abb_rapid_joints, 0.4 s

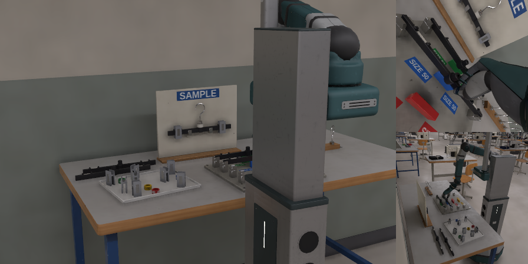R joints -84 67 109 -36 -19, 114 511 58, 21 6 -98, -15 99 3, 3, tips 15 35 124, 22 53 125, 4 52 126. Torso joints 817. Base. Camera -793 -1131 593, 35 91 -23, 93 -36 -1
MoveAbsJ [-83.6,66.6,109.0,-36.0,-19.1], vmax, fine, tool0;
g_MoveTo 2.6;
Set_thumb [15.3,35.3,124.4];
Set_index [21.7,53.5,125.2];
Set_middle [3.8,52.5,125.5];
Set_torso [817.4];
Set_base [0.0,0.0,0.0];

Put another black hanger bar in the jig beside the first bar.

MoveAbsJ [-83.7,66.6,109.1,-36.1,-19.1], vmax, fine, tool0;
g_MoveTo 10.5;
Set_thumb [15.1,30.2,124.5];
Set_index [21.4,57.8,125.4];
Set_middle [3.4,56.7,125.8];
Set_base [-0.1,0.0,0.0];
